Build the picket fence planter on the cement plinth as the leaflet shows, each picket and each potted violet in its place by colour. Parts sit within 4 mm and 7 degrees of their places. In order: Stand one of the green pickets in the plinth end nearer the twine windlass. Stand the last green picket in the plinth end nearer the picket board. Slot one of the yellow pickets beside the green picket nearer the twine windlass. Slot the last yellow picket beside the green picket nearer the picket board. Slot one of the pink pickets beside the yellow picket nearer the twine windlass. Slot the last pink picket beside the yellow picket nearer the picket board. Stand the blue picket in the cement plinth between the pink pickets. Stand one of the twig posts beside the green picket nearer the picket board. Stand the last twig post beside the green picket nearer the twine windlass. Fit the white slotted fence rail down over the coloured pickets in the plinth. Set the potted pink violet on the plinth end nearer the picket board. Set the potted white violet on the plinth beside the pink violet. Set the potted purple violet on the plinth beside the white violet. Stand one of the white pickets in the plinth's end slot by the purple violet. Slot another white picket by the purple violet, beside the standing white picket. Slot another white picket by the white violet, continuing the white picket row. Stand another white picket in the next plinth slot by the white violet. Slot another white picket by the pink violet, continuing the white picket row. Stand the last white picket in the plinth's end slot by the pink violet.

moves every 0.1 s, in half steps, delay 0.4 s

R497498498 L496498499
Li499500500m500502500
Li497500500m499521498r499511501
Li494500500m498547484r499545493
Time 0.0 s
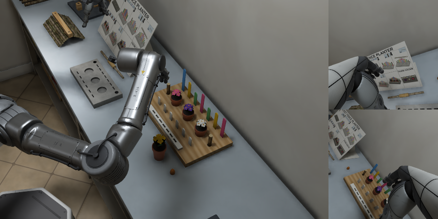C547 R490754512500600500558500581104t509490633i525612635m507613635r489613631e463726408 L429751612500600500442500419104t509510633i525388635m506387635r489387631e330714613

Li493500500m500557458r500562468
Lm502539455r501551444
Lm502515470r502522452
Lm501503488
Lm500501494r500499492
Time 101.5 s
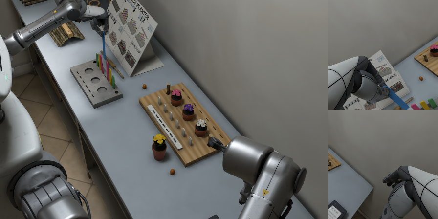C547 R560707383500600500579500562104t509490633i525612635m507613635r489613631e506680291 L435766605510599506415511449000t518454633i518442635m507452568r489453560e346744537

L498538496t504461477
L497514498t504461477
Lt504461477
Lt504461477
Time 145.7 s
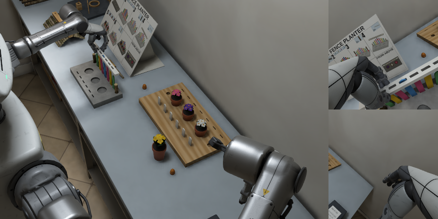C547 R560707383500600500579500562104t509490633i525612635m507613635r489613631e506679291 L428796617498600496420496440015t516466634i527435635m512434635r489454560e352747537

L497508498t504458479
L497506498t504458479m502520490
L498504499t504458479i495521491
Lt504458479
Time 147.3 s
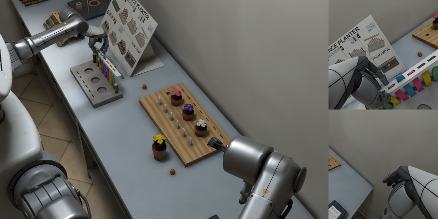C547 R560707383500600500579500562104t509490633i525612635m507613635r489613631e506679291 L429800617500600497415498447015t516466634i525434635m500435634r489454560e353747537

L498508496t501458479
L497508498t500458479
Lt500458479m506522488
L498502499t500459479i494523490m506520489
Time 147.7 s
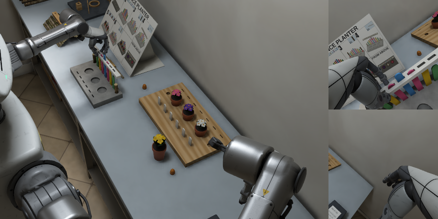C547 R560707383500600500579500562104t509490633i525612635m507613635r489613631e506679291 L429802617500600497415498448015t516466634i526435635m500435634r489454560e354748537

Lt505462480i495518492m503519489
L498498499t503472484m500502499
L500498500t503472484i497521490m500500501
Lt503472484
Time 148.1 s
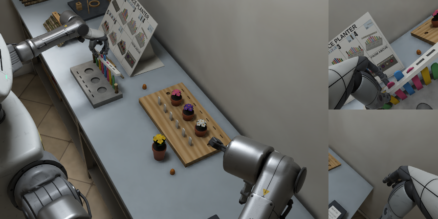C547 R560707383500600500579500562104t509490633i525612635m507613635r489613631e506679291 L429803617500600497415498447010t517463633i527438634m502435635r489454560e354749536

Lt503472484
Lt503471483i494519491
Lt503471483
L502496497t503471483i494520491
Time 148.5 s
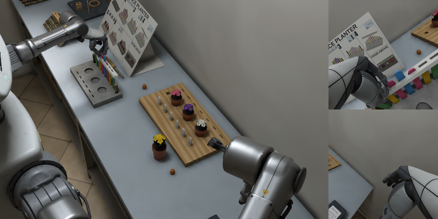C547 R560707383500600500579500562104t509490633i525612635m507613635r489613631e506679291 L428803617500600497415498447000t518454630i526436635m505451627r489454560e354749536

L504490498501500498500t503471483
L506486499502498497500t503471483
L506484499505498496500t503471483
L506484499t503471483
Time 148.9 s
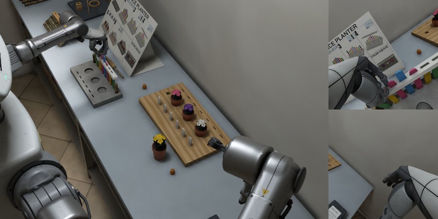C547 R560707383500600500579500562104t509490633i525612635m507613635r489613631e506679291 L428803617499600497415498447000t518454630i526436635m505451627r489454560e354749536

L506484499504498498500t503471483
L506484499505498496500t503471483
L506488499t503471483
Lt503471483
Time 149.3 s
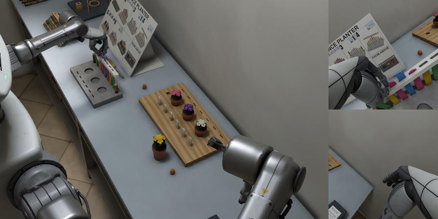C547 R560707383500600500579500562104t509490633i525612635m507613635r489613631e506679291 L428802617500600499416500446000t518454630i525436635m505451627r489454560e353749536

Lt503471483
Lt503471483
Lt503471483i497521490
L504496501502504497500t503471483
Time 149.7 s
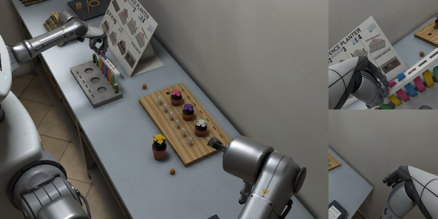C547 R560707383500600500579500562104t509490633i525612635m507613635r489613631e506679291 L429800617501600501417502445000t518454630i525436635m505451627r489454560e351749535

L508496503508512493500t503471483
L508496506513518490500t503471483
L506502505510514493500t503473484i498512494
L500510500t503474485i497520492m500506498
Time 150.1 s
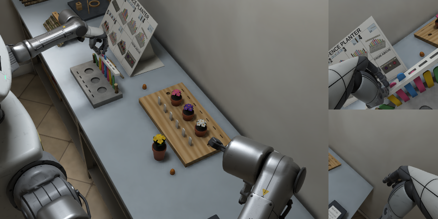C547 R560707383500600500579500562104t509490633i525612635m507613635r489613631e506679291 L429800617501600501417502445000t518454630i525436635m505451627r489454560e351749536

L497506498t497513506i502494502m502487508r500502505
Lt498511507i502498502m501490508r500503511
Lt498507505i501502501m501494506r500502510
Lt500501502
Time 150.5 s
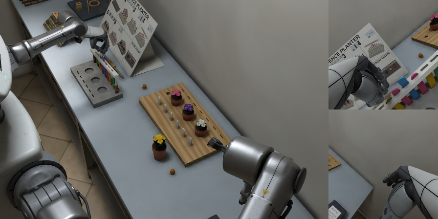C547 R560707383500600500579500562104t509490633i525612635m507613635r489613631e506679291 L430800618506600507412509453000t519448628i524440633m505451627r489454560e351749535

Li500506500
Lt500502500i500501500m500497500
L498492499t499506500i500496500m500493500
L496486499t498509500i500492500m500490500
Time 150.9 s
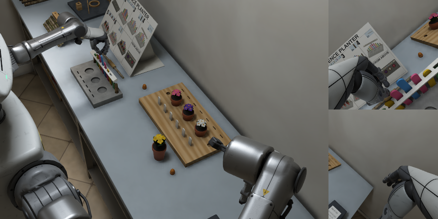C547 R560707383500600500579500562104t509490633i525612635m507613635r489613631e506680291 L430801618506600508412509454000t517457634i525438636m507443635r489457570e350750535

L496482499t498511500i500490500m500489500
L496480499t498511500i500489500m500489500
L493480500t498511500i500489500m500489500
L490484497t499509500i500491500m500492500
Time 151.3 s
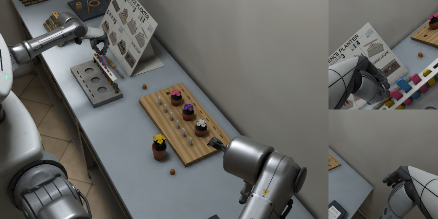C547 R560707383500600500579500562104t509490633i525612635m507613635r489613631e506679291 L430800618506600507412509454001t517458634i525441635m507441635r489457571e350750535

L486490495t499505500
L484494491
L486506492498498496500
L489522494496498492500
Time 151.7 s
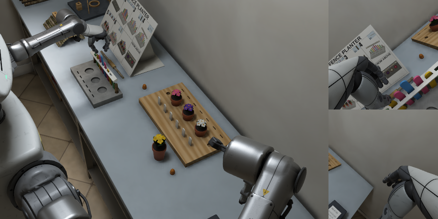C547 R560707383500600500579500562104t509490633i525612635m507613635r489613631e506679291 L429797618506600508412509454029t515472634i525427636m507427635r489457571e349748535

L492530497494496488500
L493532500492496487500
L493532500492496487500
L494532501494496488500
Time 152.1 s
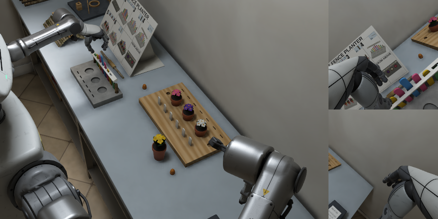C547 R560707383500600500579500562104t509490633i525612635m507613635r489613631e506679291 L427796617507599507412510453038t514476634i525422635m507422635r489457571e346748534

L497528500497496490500
L500520500499498494500
L501518498
L501516498
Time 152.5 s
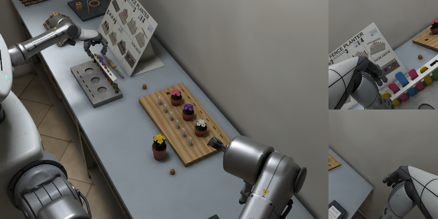C547 R560707383500600500579500562104t509490633i525612635m507613635r489613631e506679291 L426803617516599502415515450038t514476634i525422635m507422635r489457571e346752532

L501510498
hold
hold
Lt500497500i500501500
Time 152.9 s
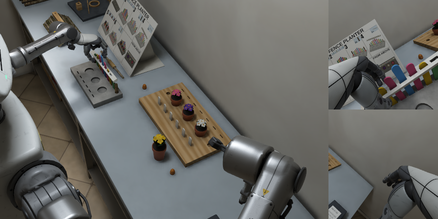C547 R560707383500600500579500562104t509490633i525612635m507613635r489613631e506679291 L426809617521598501416518449038t514476634i525422635m507422635r489457571e348754531

Lt501494500i500505500m500504500
Lt501494500i500505500
Lt501495500i500505500m500504500
Lt501496500i500505500m500504500
Lt501496500i500505500m500504500
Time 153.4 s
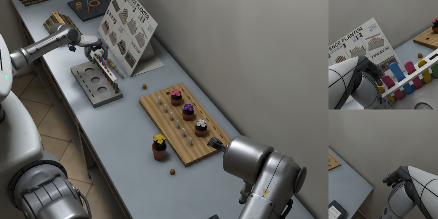C547 R560707383500600500579500562104t509490633i525612635m507613635r489613631e506679291 L426810617520598501416518449038t514476634i525422635m507422635r489457571e349755531

Lt501496500i500505500m500504500
Lt501496500i500506500m500504500
Lt500501500i500501500m500505501
Lt500497499i500503499m500501500
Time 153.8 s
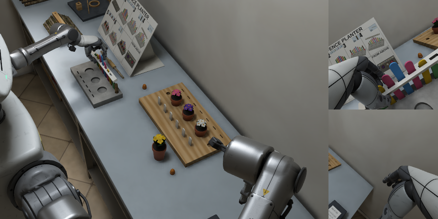C547 R560707383500600500579500562104t509490633i525612635m507613635r489613631e506679291 L426810617520598501416518449025t515469634i525429636m507427635r489457571e349755531

Lt501486496i499507498m499504498r500500498
Lt503476492i498511496m499507495r500500497
Lt503473490i498514495m499511495r500500497
Lt503475491r500500497
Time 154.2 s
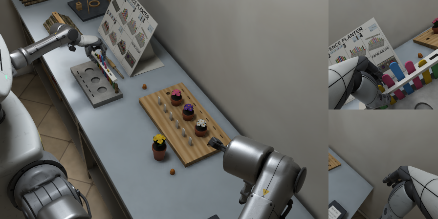C547 R560707383500600500579500562104t509490633i525612635m507613635r489613631e506679291 L426810617520598501416518449020t515468635i526432636m507432636r489457571e349755531

Lt502475491r500500497
Lt502475491i497514495r500500497
Lt502475491r500499497
Lt502475491r500499497
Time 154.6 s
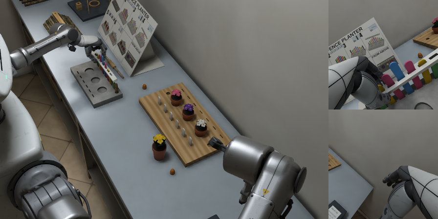C547 R560707383500600500579500562104t509490633i525612635m507613635r489613631e506679291 L426810617520598501416518449017t516465634i526433636m507432635r489457568e349755531

L501498498496500505500t502475491r500499497
L503496500492500511500t502475491r500499497
L506496502492500514500t502475491
L506496502492500514500t502475491r500499499
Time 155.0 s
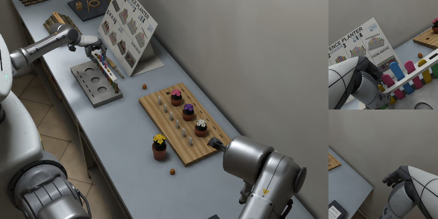C547 R560707383500600500579500562104t509490633i525612635m507613635r489613631e506679291 L426810617520598501416518449017t516466634i526433636m506433635r489456565e349755531

L506496502491500516500t502475491r500499499
L504494501491498516500t502475491
L504494501491498516500t502475491
L504496501492500514500t502475491
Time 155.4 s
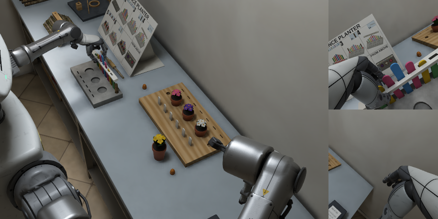C547 R560707383500600500579500562104t509490633i525612635m507613635r489613631e506679291 L427810617514599496415510448017t516466634i525433636m506433635r489455561e352752533

L503496500496500509500t502475491
L500496500498500503500t502475491
Lt501475491
Lt501475491
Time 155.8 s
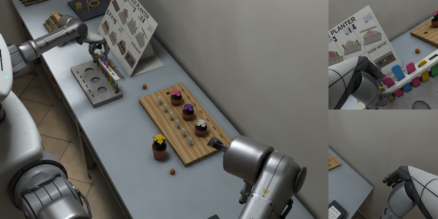C547 R560707383500600500579500562104t509490633i525612635m507613635r489613631e506679291 L428810617503599489415497447017t516466634i525433636m506433635r489454560e358749537

Lt501475491
L498498496502500501500t501475491
L498498496502502501500t501475491
L498500496503502502500t501475491
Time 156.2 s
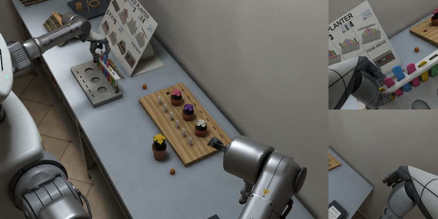C547 R560707383500600500579500562104t509490633i525612635m507613635r489613631e506680291 L428810618499599487415492447017t516466634i525433636m506433635r489454560e361747538

Lt501475491
L498502496503500502500t501475491
L500502497506500502500t501475491
Lt501475491
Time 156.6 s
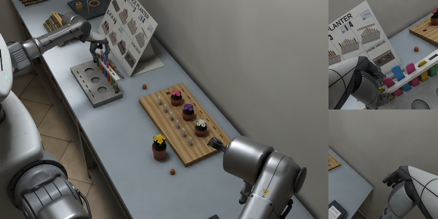C547 R560707383500600500579500562104t509490633i525612635m507613635r489613631e506679291 L428810617498599487415492448017t516466634i525433636m506433635r489454560e361747538

Lt501475491
Lt501475491
Lt500475491
Lt500475491
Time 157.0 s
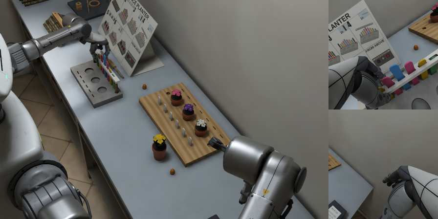C547 R560707383500600500579500562104t509490633i525612635m507613635r489613631e506679291 L428811617496599491415492448017t516466634i525433636m506433635r489454560e360748538

Lt500475491
L497498498t500475491
L495500496503500500500t500475491
L495502496506502499500t500475491
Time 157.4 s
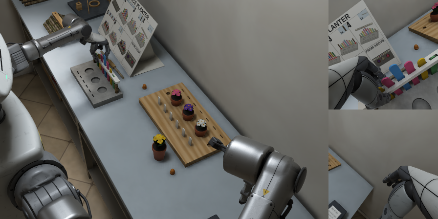C547 R560707383500600500579500562104t509490633i525612635m507613635r489613631e506679291 L428811617496600491415492448017t516466634i525433636m506433635r489454560e360748538

L495504496506502499500t500475491
L495504496504500498500t500475491
L497504498505500496500t500475491
L497502498t500475491
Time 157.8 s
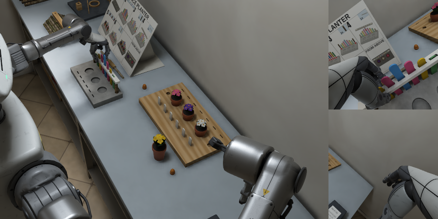C547 R560707383500600500579500562104t509490633i525612635m507613635r489613631e506679291 L428811617496600492415493448017t516466634i525433636m506433635r489454560e359749537

Lt500475491
Lt500475491
Lt499475491
Lt499475491
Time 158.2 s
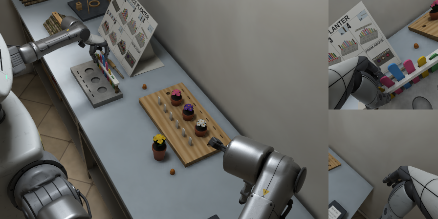C547 R560707383500600500579500562104t509490633i525612635m507613635r489613631e506679291 L427812617498600496415496448017t516466634i525433636m506433635r489454560e357750536

Lt499475491
Lt499487496i499507498m500505498
L500500497t500499500i500501500m500501500
Lt500501500i500499500m500499500
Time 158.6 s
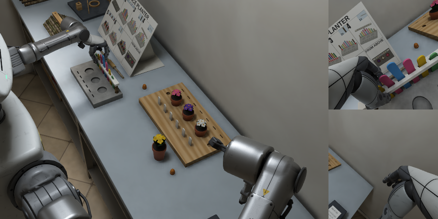C547 R560707383500600500579500562104t509490633i525612635m507613635r489613631e506679291 L427812617498600496414496448017t516466634i525433636m506433635r489454560e356750536

hold
Lt500500499i500499500m500499500
Li500499500m500499500
L497490498t499504500i500495500m500495500r500500501
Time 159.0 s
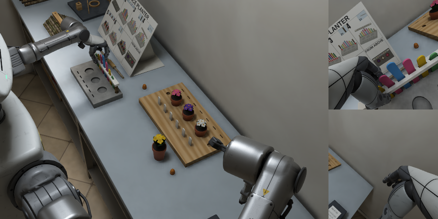C547 R560707383500600500579500562104t509490633i525612635m507613635r489613631e506679291 L427812617498600496414496448019t516467634i526432636m506432635r489454560e356750536

L497474498t499509500i500492500m500492500r500502505
L498458499t498510500i500490499m500489500r500503507
L498448499t498510500i500490499m500489500r500502507
L506434495500496500500t498510500i500489500m500489500r500501506
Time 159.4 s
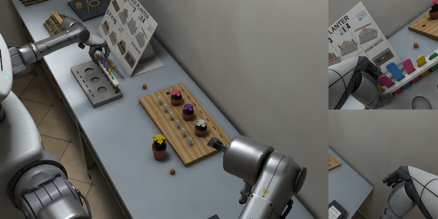C547 R560707383500600500579500562104t509490633i525612635m507613635r489613631e506679291 L427812617498600496414496448022t515468634i526430636m506430635r489454560e356751536

L520418487500494497500t498510500i500490500m500490500r500500504
L541418475498492496500m500494500
L564438461497490498500i500497500
L581464451497488498500
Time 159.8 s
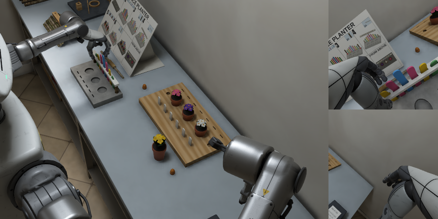C547 R560707383500600500579500562104t509490633i525612635m507613635r489613631e506679291 L427803616498600497415496448047t514480634i526418635m507417635r489457568e354748537

L591484445496488495500
L593494445496486495500
L591500445496486495500
L591500445496486495500
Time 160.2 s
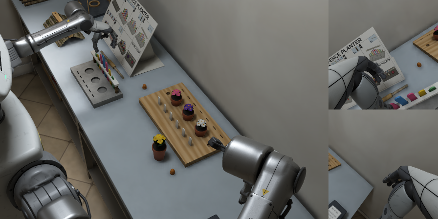C547 R560707383500600500579500562104t509490633i525612635m507613635r489613631e506679291 L438788610500600496419497442063t512489634i526410635m507409635r489457571e354745538

L592500444496486495500
L592498444498484493500
L591498445498484493500
L591500445496484495500
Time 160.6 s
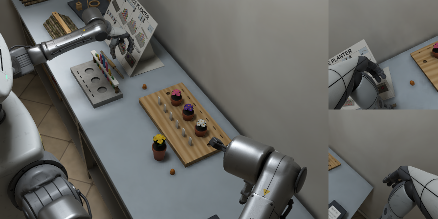C547 R560707383500600500579500562104t509490633i525612635m507613635r489613631e506679291 L459788599504600493425498434063t512489634i526410635m507409635r489457571e364751536

L591500445498486496500
L591500445498486496500
L591498445496486495500
L591502445496486495500
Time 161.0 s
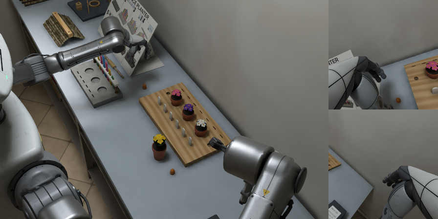C547 R560707383500600500579500562104t509490633i525612635m507613635r489613631e506679291 L479787587509599491433499425063t512489634i526410635m507409635r489457571e379757532

L588510446499488494500
L576528452501490496500
L558554463500490497500
L537564478500492497500e534508471
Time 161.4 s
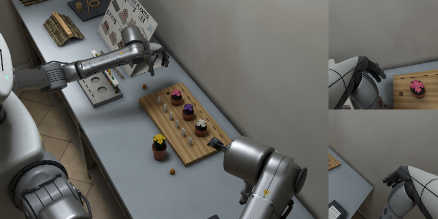C547 R560707383500600500579500562104t509490633i525612635m507613635r489613631e506680291 L500788575513599489442499419063t512489634i526410635m507409635r489457571e397759526

L514556491500496497500
L498536499500498497500
L494516501
hold
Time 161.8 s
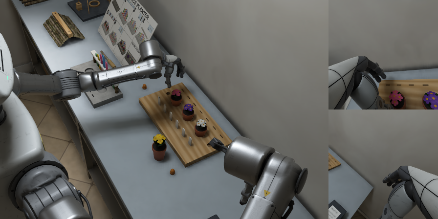C547 R560707383499600500579500562104t509490633i525612635m507613635r489613631e506680291 L516796565516598489449499414063t512489634i526410635m507409635r489457571e411761518

hold
hold
hold
L494498501
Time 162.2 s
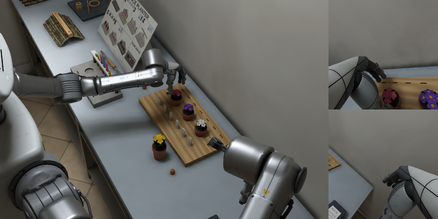C547 R560707383500600500579500562104t509490633i525612635m507613635r489613631e506680291 L517803565518598489450500413063t512489634i526410635m507409635r489457571e413762515

L493498502
hold
hold
hold
L497516500
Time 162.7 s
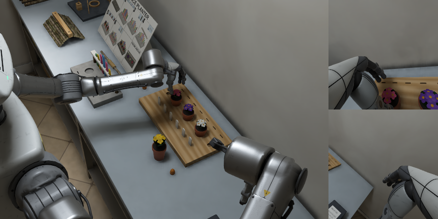C547 R560707383499600500579500562104t509490633i525612635m507613635r489613631e506680291 L517803565518598490450500413063t512489634i526410635m507409635r489457571e413763515

L498536503
L496552502
L497558500
L496558499
